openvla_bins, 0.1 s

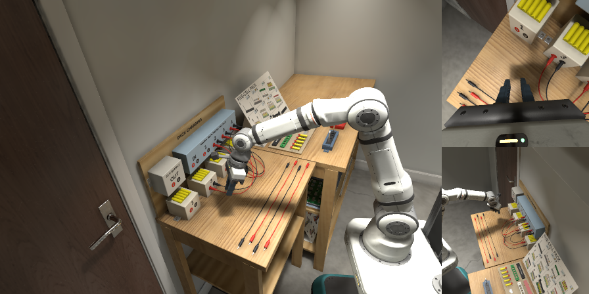R 30 163 1030, -23 84 49, -17 -53 83, 21. Base. Camera 821, -12 -83 -55

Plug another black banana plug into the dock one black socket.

132 135 121 126 115 119 49 128 128 128
